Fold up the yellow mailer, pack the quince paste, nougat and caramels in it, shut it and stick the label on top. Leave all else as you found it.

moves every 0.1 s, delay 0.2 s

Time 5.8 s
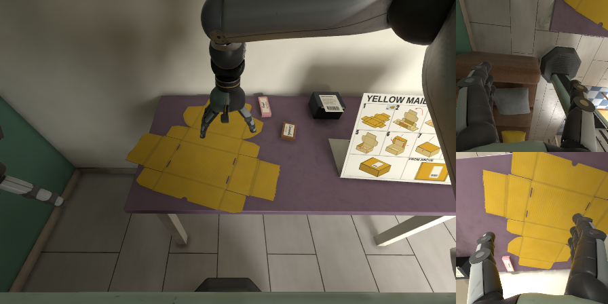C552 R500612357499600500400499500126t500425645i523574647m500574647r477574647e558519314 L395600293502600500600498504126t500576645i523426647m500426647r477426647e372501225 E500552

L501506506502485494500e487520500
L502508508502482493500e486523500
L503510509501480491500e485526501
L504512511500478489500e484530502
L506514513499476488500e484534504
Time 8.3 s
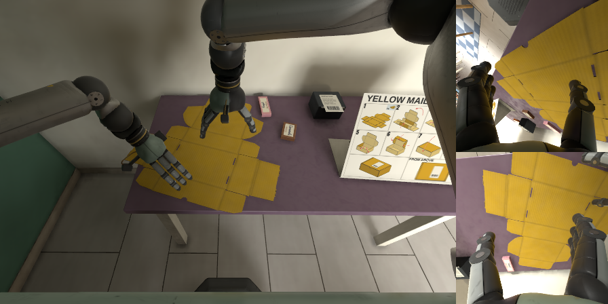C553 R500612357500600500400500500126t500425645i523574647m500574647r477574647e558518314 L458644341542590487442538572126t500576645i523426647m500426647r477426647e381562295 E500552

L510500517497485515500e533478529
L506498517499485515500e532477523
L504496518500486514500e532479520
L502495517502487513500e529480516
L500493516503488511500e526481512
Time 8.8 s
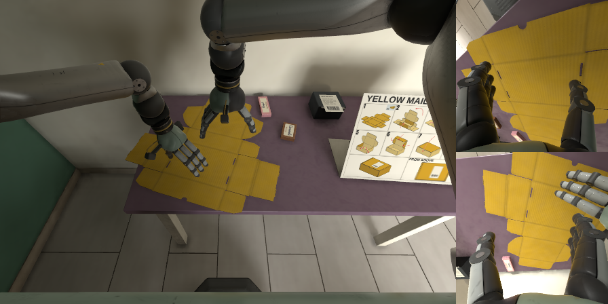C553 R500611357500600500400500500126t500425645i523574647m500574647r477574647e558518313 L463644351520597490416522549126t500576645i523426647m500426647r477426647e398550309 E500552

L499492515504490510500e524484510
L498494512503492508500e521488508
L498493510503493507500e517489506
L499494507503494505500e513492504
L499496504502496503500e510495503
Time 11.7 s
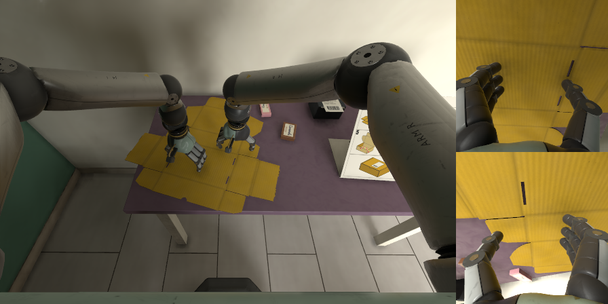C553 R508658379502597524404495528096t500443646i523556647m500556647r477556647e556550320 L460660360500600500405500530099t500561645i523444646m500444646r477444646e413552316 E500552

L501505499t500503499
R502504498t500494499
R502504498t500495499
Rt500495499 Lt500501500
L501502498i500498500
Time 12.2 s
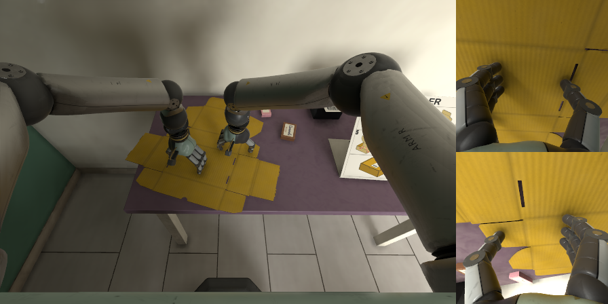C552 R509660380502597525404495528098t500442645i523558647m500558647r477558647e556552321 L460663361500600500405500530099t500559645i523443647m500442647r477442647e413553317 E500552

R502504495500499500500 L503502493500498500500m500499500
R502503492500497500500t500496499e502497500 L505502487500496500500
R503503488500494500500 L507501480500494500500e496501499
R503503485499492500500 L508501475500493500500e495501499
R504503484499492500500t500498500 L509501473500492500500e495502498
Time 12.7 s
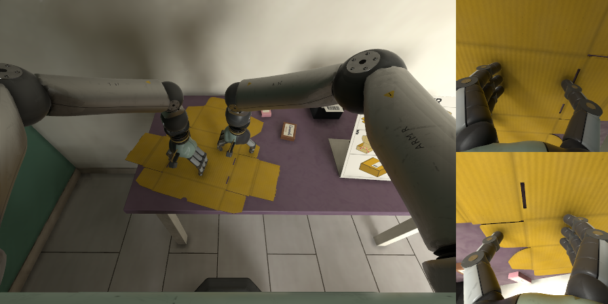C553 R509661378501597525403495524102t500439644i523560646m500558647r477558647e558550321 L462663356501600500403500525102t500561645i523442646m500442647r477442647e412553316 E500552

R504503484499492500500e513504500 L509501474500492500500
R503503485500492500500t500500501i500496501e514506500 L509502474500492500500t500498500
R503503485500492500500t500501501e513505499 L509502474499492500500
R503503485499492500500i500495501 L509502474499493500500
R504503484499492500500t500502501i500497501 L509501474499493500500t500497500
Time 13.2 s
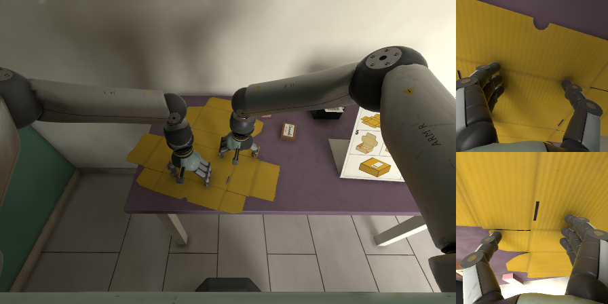C552 R510660372497597526401494509103t500437644i523560646m500558647r477558647e565548321 L467662343501600501401500510102t500561645i523441646m500442647r477442647e409554315 E500552

R503503487499494500500t500507501i500496501m500498500r500498500 L508501479500494500500e501501500
R503503490499496500500t500511501i500495501m500496500r500496500 L506501484500495500500t500497501i500501500m500501500
R501503493t500513501i500493501m500494501r500494501 L503502491
R500503495499499500500 L501502495
Rt500508501i500494501m500498500r500498500
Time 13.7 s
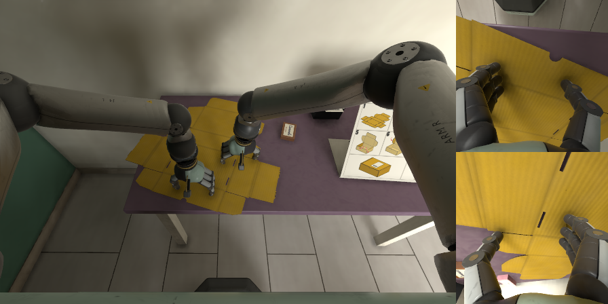C552 R511660367495597525400495500096t500441645i523559647m500555647r477555647e568547320 L470663334500600501400500501100t500560645i523441646m500442646r477442647e408556315 E500552

Rt500506501i500495501m500501500r500501500
R499503496t500503500i500497500m500503499r500503499 L500500498
R499501496t500502500 L500495498i500501501
R500498496t500501500i500498500m500503499r500503499 L499488501
R500493497500500500500m500502500r500502500 L493485516502500498500t500499500
R501489499 L486488531504500497500t500501500
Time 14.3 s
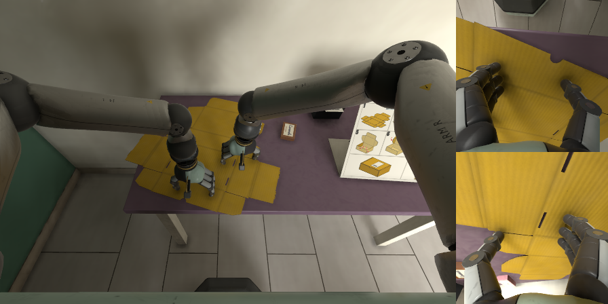C553 R511660367494597524400495499096t500442645i523558646m500555647r477555647e568547320 L470661334500600500400500501099t500559645i523442647m500442646r477442647e408554314 E500552

R503489499501499502500t500498500i500501500m500502500r500502500 L482492541506500496500
R505490500501499503500 L482496544506501496500i500500499e490496496
R505494500 L489498528504501498500
R503498499500500501500
Li500499500
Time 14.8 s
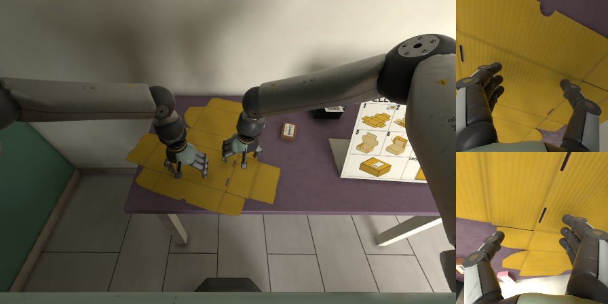C553 R512656367492596525400492498098t500442645i523558647m500557647r477557647e573544319 L463657351506600507400506502099t500559645i523443647m500442646r477442647e402552312 E500552

hold
L500499500
R504498500501499502500 L494499513502500499500
R510497501502499505500 L486498531504500497500
R512497502502499506500 L482497542505500495500
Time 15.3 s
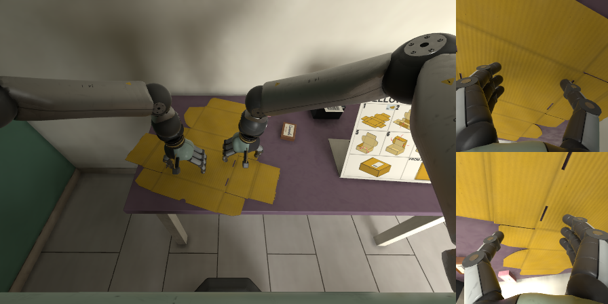C553 R513656367491596525400491498099t500441645i523558647m500558647r477558647e575544319 L462657354507599509400506502099t500559645i523442647m500442646r477442647e402552311 E500552

R512498502502498506500e528507493 L481497547506500495500
R509500500502498505500e523510494 L481498546507501496500
R507502500501499504500e515510496 L480498546507501496500
R503503499e508511498 L481498545506500496500
R502505499501500501500e504508499 L480498546506500496500
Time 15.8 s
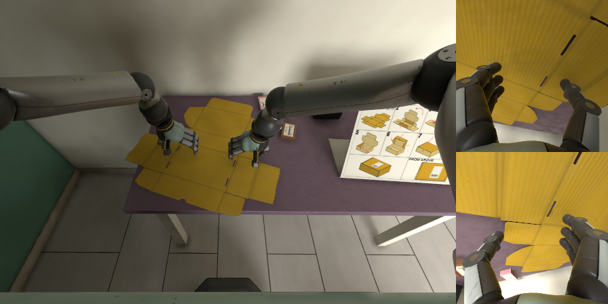C553 R518655368481594528402482495099t500441645i523558647m500558647r477558647e587547316 L451656378514597519401514504099t500559645i523442647m500442646r477442647e400554311 E500552

R501506499 L483501540506501496500
R500505499 L487505531505501497500
R501505499 L493509517504500499500
R501504499 L498511505
R501503499 L500509499
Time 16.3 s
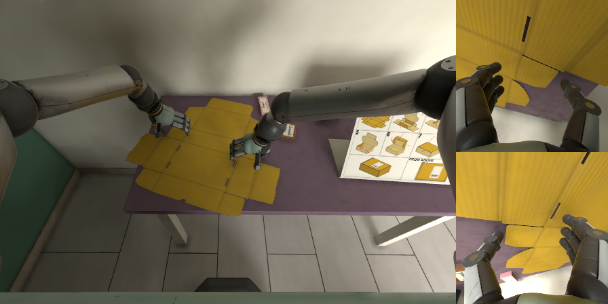C553 R519658368479593529402480494099t500441645i523558647m500558647r477558647e588550315 L443657399521594527402520506099t500559645i523442647m500442646r477442647e406558313 E500552

L501503499
hold
Rt500499500
R500502499
R497502497 L502502495
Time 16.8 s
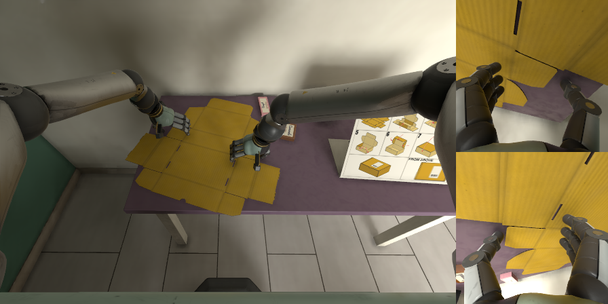C552 R519659368480593529402481494099t500441645i523558647m500558647r477558647e588551316 L442660401520594529402519507099t500559645i523442647m500442646r477442647e408561314 E500552

R493502494 L505502490
R493501493 L505502484t500501499
R497501493 L502502480
R500501494 L500502477e485497494
R502501495t500503500 L499501476t500499500
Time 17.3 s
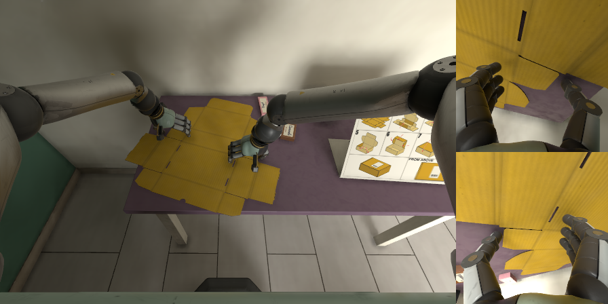C553 R517659367480594529402481494102t500438645i523558647m500558647r477558647e587550316 L443660397520594529402518507101t500561645i523442647m500442646r477442647e403560312 E500552

R503501496 L498501475
R504501496 L498501474t500499501
R503501495t500501501 L499501473
R503501494499500501500 L500501472
R504501494 L500501472
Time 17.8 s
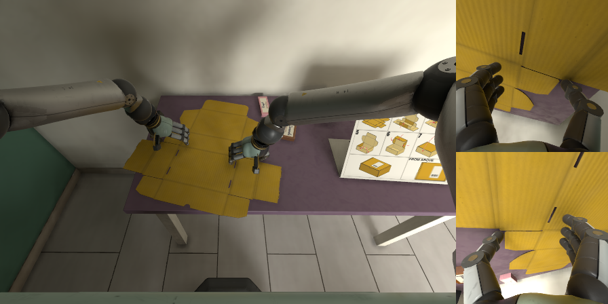C553 R518659365480594529402481494099t500441645i523558647m500558647r477558647e588550316 L443660386520593530402519507100t500560644i523442647m500442646r477442647e395558307 E500552

R504502495 L500502473
R503502495t500499500 L500502473
R502502495t500498500 L500502475t500499501e489500491
R502502495 L500502477e491499492
R503502495t500497499 L501502478e492500493
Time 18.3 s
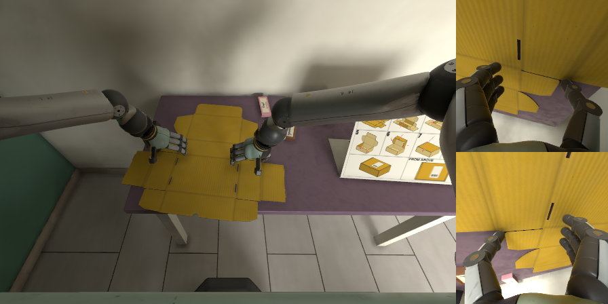C553 R519659363480594529402481494098t500442645i523558647m500558647r477558647e590550315 L442660372520593530402519507100t500560645i523442647m500442646r477442647e385557300 E500552

R502502495 L501502480e493500494
R502502495 L501502483t500498500
Rt500497500 L500502486
L500502489
R502501498 L501502492
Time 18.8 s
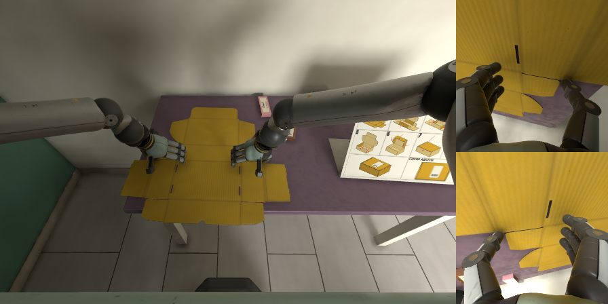C552 R520659362480594529402481494099t500441645i523558647m500558647r477558647e591550315 L443660364520593530402519507100t500560645i523442647m500442646r477442647e381556296 E500552

L501502495
hold
R501502498
hold
R501502496t500497499 L500502494
R501502493 L500502492t500500499
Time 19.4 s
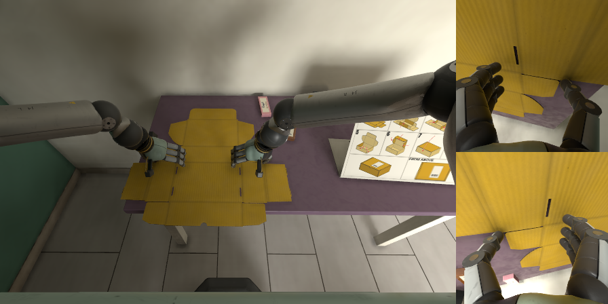C552 R520659362480594529402481494100t500441645i523558647m500558647r477558647e591550315 L443660362520593529402519507099t500559645i523442647m500442646r477442647e380556296 E500552

R501502491 L501502490
R501501491 L501502490t500499500i500501500m500501500r500501500
R501497494 L500495493t500496500i500504500m500505500r500504500
R501491498t500500501e500493500 L500487497t500495500i500508500m500506500r500505500
R501484502t500501501 L509482492498500498500t500496500i500505500m500506500r500505500
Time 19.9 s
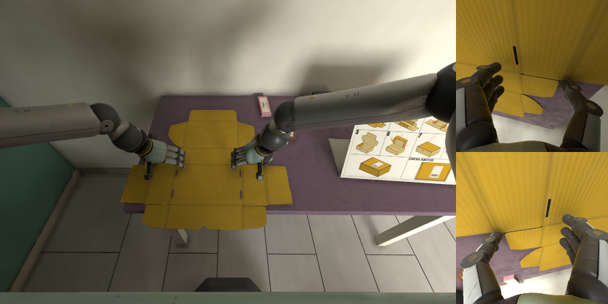C553 R520659359480594529402481494102t500438644i523558647m500558647r477558647e593550314 L442660358520594529402519507097t500558645i523443646m500443646r477443646e378556294 E500552

R502480506500500501500t500502501 L521483480496500498500i500505500m500506500r500505500
R507483515500500502500 L530489469494500498500t500498500i500504500r500505500
R512489526500499504500 L535493464493500498500t500498500i500504500r500505500
R514495532500499505500t500501500 L536497462492501498500t500496500r500503500
R515497535500499505500e502504499 L537498461492501498500t500496500e514500513
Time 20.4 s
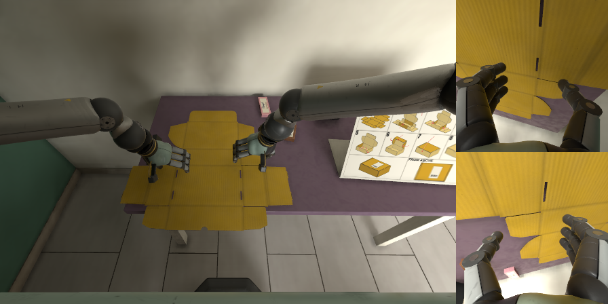C552 R522652364478593528403478494101t500439645i523558647m500558647r477558647e595546313 L452654349523595523403523505086t500555644i523450646m500451646r477450646e379554295 E500552

R516498534499499505500e498504501 L536498461492501497500t500496501i500503500m500503500r500502500e515500513
R515497534499499505500 L535497460492501497500t500500501i500501500m500501500r500501500
R514497533500499505500 L535497461493501497500t500500501
R515499533500499504500 L536498460493501498500t500499500i500499500
R515498534501499504500 L531499457493500498500
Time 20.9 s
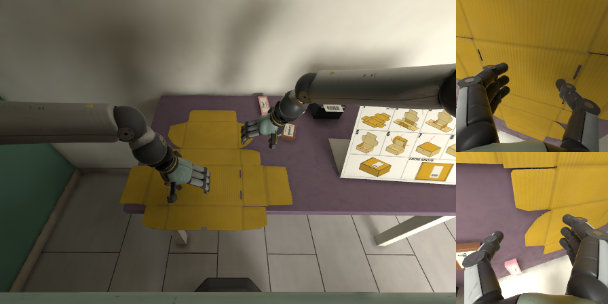C553 R530650385467591526405468492100t500440645i523558647m500558647r477558647e595548313 L474652326529596508404528503081t500552645i523453646m500453646r477452646e387554302 E500552

R514498533500499505500 L523501455495500498500e514505509
R512498529500499504500 L513503458497500499500
R509498522501499503500 L504503466
R505498512 L500503478
R502498504 L499501491
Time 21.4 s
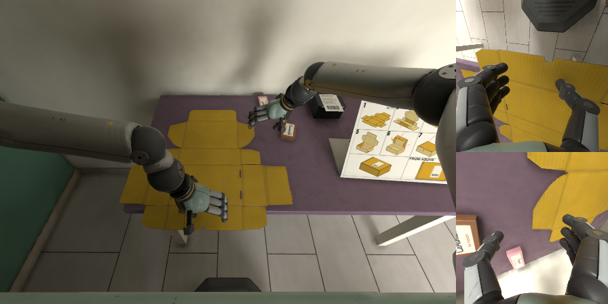C553 R537649402460588525408461490100t500440645i523558647m500558647r477558647e588554315 L485652304530595500405530501080t500550645i523452646m500453646r477452646e394557307 E500552

R501499500500500500500
R500500498
hold
hold
hold
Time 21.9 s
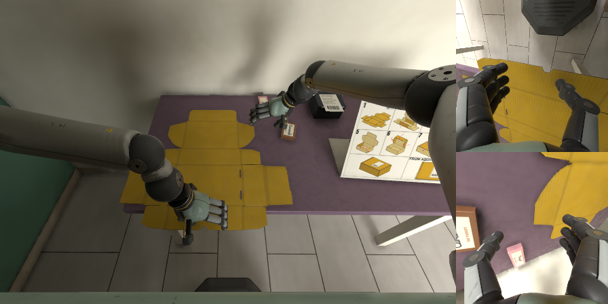C553 R538649403460588526409461490100t500440645i523558647m500558647r477558647e588554316 L485653302531595500405531501080t500550645i523452646m500453646r477452646e393558306 E500552

R500498498 L499500499
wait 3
Rt500507503i500496502m500496502r500496502
Rt500534508i500487506m500486506r500486506
Rt500560505i500464508m500471509r500471509
Rt500580491i500458507m500457507r500457507
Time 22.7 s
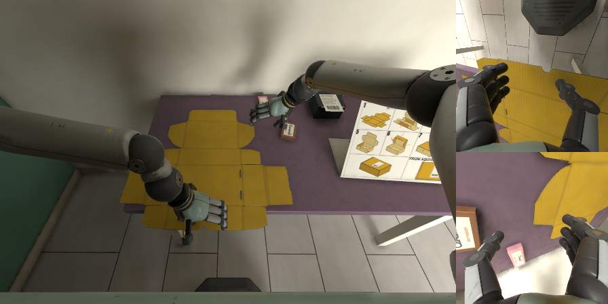C553 R538648403460588526409461490091t500446648i523555648m500555649r477555649e588554316 L484653302531595500405531501080t500550645i523452646m500453646r477452646e393558306 E500552

Rt500575479i500464504m500463504r500463504
hold
Rt500530483i500489499m500485498
Rt500515491i500494498m500484497r500493497
Rt500506494i500493490m500473487r500492489
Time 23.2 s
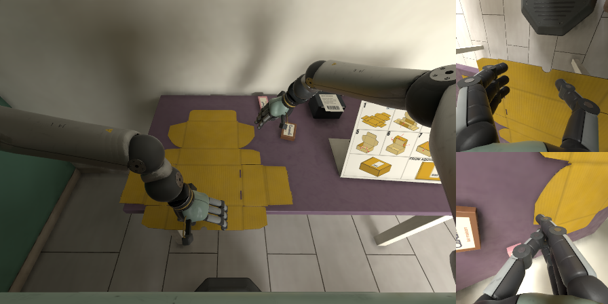C553 R538648403460588526409461490000t500519644i523513656m500529658r477513656e588554316 L484653302531595500405531501080t500550645i523452646m500453646r477452646e393558306 E500552

Rt500491500i500495473m500478470r500492472
Rt500485500i500502458m500483456r500503458
Rt500481500i500508463m500487458r500510464
Rt500478505i500508481m500483465r500511479
Rt500491500i500506496m500496485
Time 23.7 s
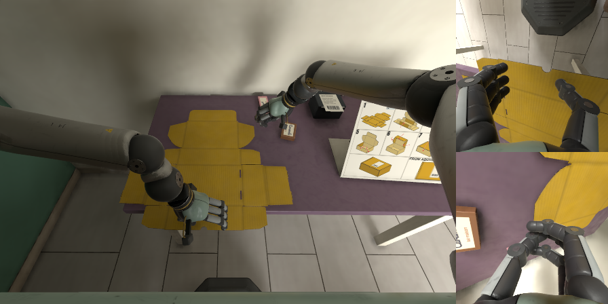C553 R538648403460588526409461490000t500513642i523503623m500525636r477502622e588554316 L484653302531595500405531501080t500550645i523452646m500453646r477452646e393558306 E500552

Rt500495500i500503497m500500495r500503498
Rt500499499
R500501498 L501505499
R500504498t500500501 L502512499
R500507499m500499499 L502514499
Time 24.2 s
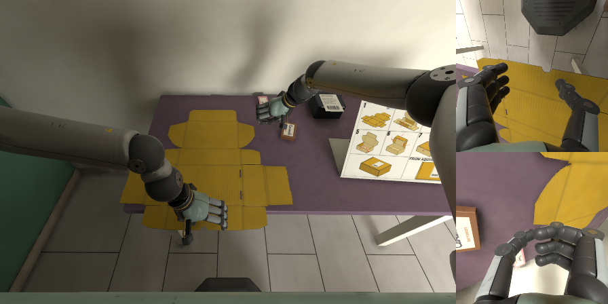C553 R538649403460588526409461490000t500499644i523511608m500512609r477511609e588554316 L484654302531595500405531501080t500550645i523452646m500453646r477452646e393559306 E500552

R500510499 L501512500
R500510499t500501500 L500509500
R501510499 L500508499
R500509499 L500510499
R500507499 L500510499
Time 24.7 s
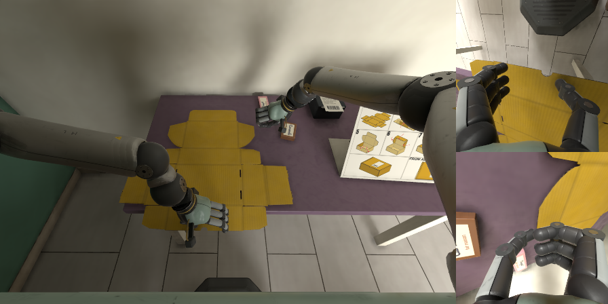C553 R538654403460588526409461490000t500499645i523511608m500512608r477511609e587558316 L485660302530595500405530501080t500550645i523452646m500453646r477452646e395563307 E500552

R501503499 L500507499
hold
R500499499
hold
hold
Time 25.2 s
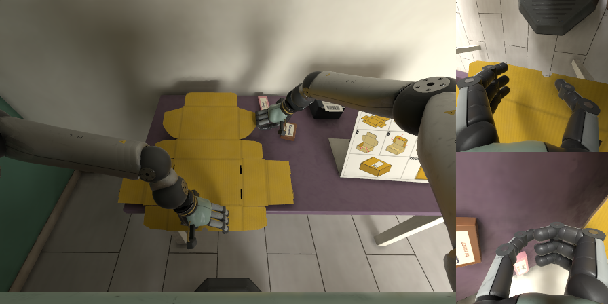C553 R538656403460588526409461490000t500500645i523511608m500512608r477511609e586559316 L485663302530595500405530501079t500550645i523452646m500453646r477452646e395565307 E500552

R500496499499499503500
R499492498499498507500
R499488498498497511500
R498486498497496514500
R495485498496496515500 L500501499
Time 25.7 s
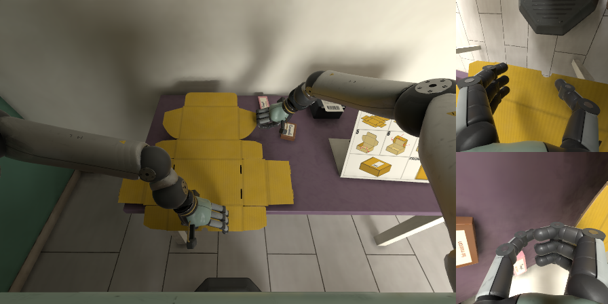C553 R538654403451584523413452488000t500500645i523511608m500512608r477511609e588561316 L485663302530595500405530501079t500549645i523452646m500453646r477452646e395565307 E500552

R493486497496497515500
R486489497498498511500
R480494498
R475498498
R474499498
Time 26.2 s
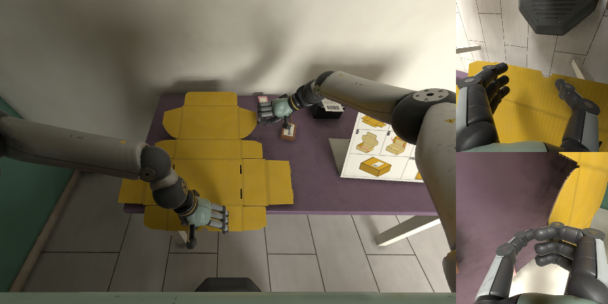C553 R531648402433573516426434487000t500500645i523511608m500512608r477511609e587564315 L485663302530595500405530501079t500550645i523452646m500453646r477452646e395565307 E500552

R477499498
R483499499
R490499498
hold
R500499499
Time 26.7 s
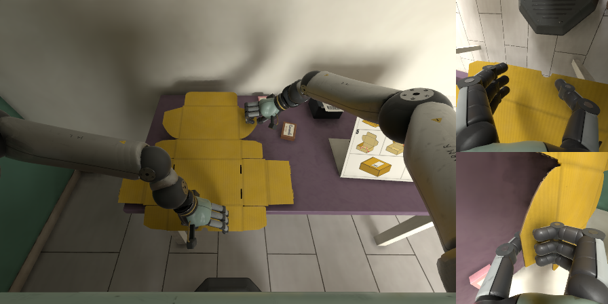C553 R521648402433573516426435487000t500500645i523511608m500512608r477511609e583565317 L485663302530595500405530501079t500549645i523452646m500453646r477452646e395565307 E500552

Lt500501500
hold
L500496498
L499490498
R500498499 L498483502500500499500
L498477506e495481499
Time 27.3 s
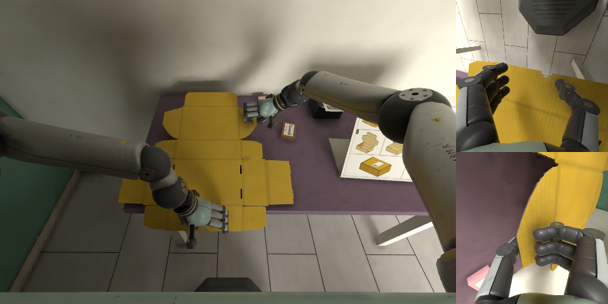C553 R521648402433573516426435487000t500500645i523511608m500512608r477511609e582565317 L485662302530595500405530501079t500549645i523452646m500453646r477452646e394564306 E500552

R500498499t500501501 L498474515503500501500
R500499499 L496473526508499502500
R500499499499500500500 L493481529513499503500
L490490528517499504500
R499498499 L489498525518498505500
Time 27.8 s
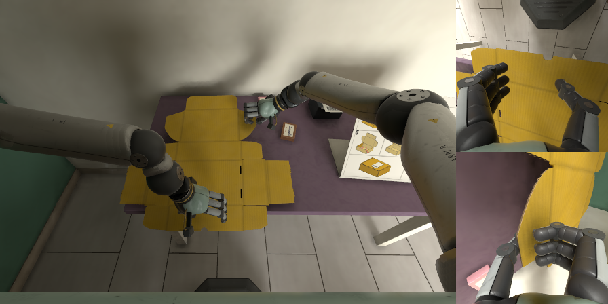C553 R521648402433573516426434487000t500500646i523511608m500512608r477511609e581566317 L483650311529595508404529502080t500550645i523452646m500453646r477452646e393554306 E500552

L490500524518498505500
R500498499t500501499 L490501524518498505500e506500505
L489502524518498505500
L490507522517498505500
R500499500 L492515518514499504500
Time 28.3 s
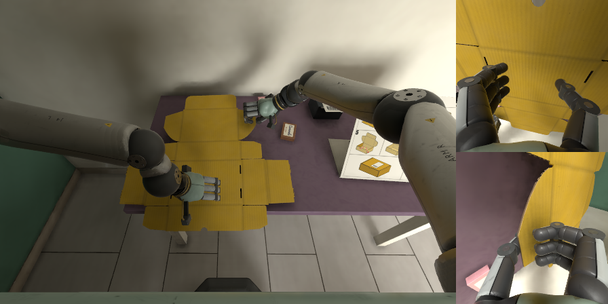C553 R521648403433573515426434487000t500500645i523511608m500512608r477511609e581565317 L477649326520590540402518507080t500550645i523452646m500453646r477452646e395554308 E500552

L495521511509499503500
R500499499t500499500 L498524504504499501500
R500498498 L500521499
L500517498e498509498
R500497499 L500512497
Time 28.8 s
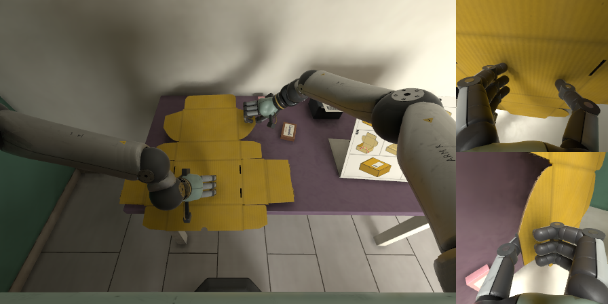C553 R521648403433573515426434487000t500501645i523511608m500512608r477511609e580566317 L474658334514582555401511508080t500550645i523452646m500453646r477452646e396562307 E500552

L500507497
Rt500502499 Lt500499500i500500501
R500499499499500500500t500503499
hold
hold
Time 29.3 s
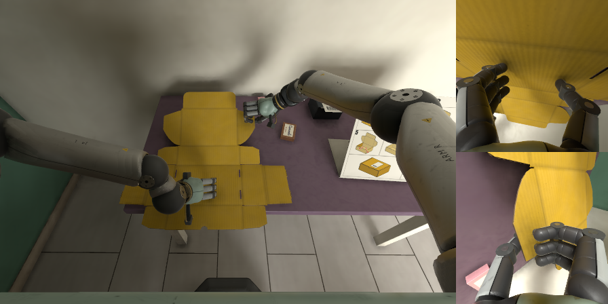C552 R521648403433573515426434487000t500498646i523511608m500512608r477511609e579566318 L473661334514582556401512508080t500550645i523452646m500453646r477452646e395565307 E500552

R498488497499499500500t500503498
R497476494498499500500t500504498 Lt500500501
R497467489496499500500e511474500
R498463482495499500500e517471497 Lt500499501
R499463476495499500500 Li500501502
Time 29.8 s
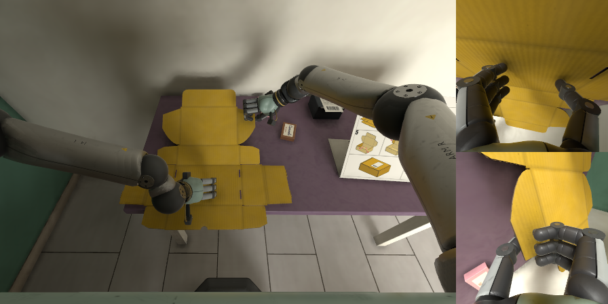C552 R520641402433573513426434489000t500499645i523511608m500512608r477511609e583559317 L473661334514582556401512508080t500550645i523451646m500453646r477452646e395565307 E500552

R500466472494500500500t500504498
R501472468494500500500
R501475465495500500500 Li500501501
R501479463495499500500
R501482461495499500500
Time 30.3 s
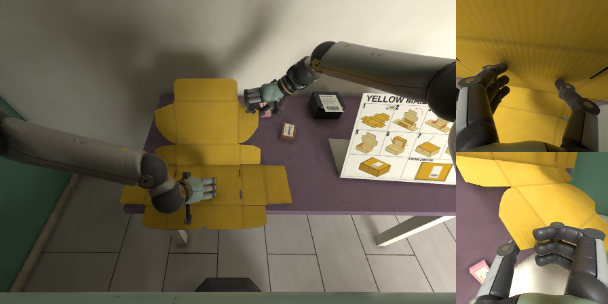C552 R519625389433574506426433494000t500500645i523511608m500512608r477511609e595548313 L474661334515582556401512508080t500550645i523452647m500453646r477452646e395564307 E500552

R500487459496500500500
R500491458497500500500e525495483
R500495458498499500500t500501500e523495483
R500499458
R500502462
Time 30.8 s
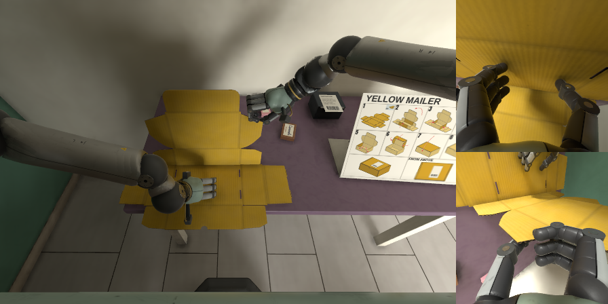C552 R519616368433574501426433499000t500502644i523511608m500512608r477511609e610544304 L473661334515582556401512508080t500550645i523452647m500453646r477452646e395564307 E500552

R501505465t500499500
R501508466
R500508467
R500507472t500499501
R500505480t500499501
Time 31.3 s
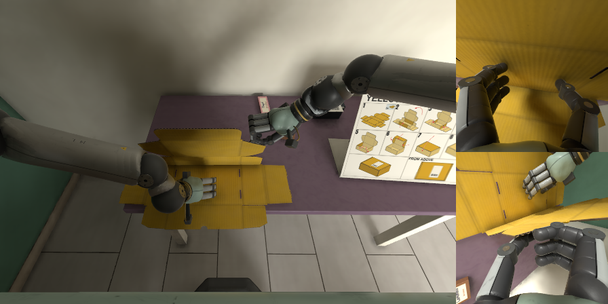C552 R520618347433574500426433499000t500502644i523511608m500512608r477511609e621545295 L473661335514582556401512508080t500550645i523452647m500453646r477452646e395564307 E500552

R500502490499500500500
hold
R499500499t500499500 Lt500498500i500501500
Li500501500
R499499501 Li500501500
